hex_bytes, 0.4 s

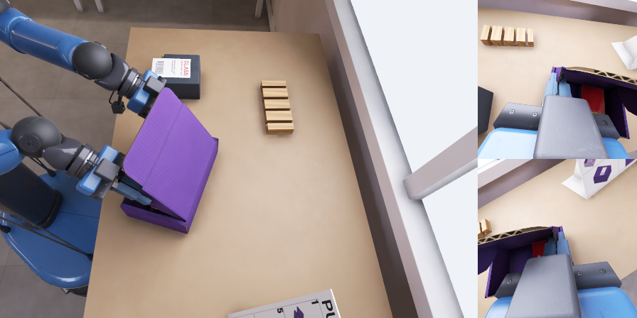R -143 611 232, 80 54 -27, -35 4 -94, 6. L -84 612 443, 82 54 -18, -19 -4 -98, 6. Base. Camera 769, 7 88 47, 100 -8 0

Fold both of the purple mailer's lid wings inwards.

69581F7EA844B06824FFC69D7D27E27CAB247DAFFF800800800
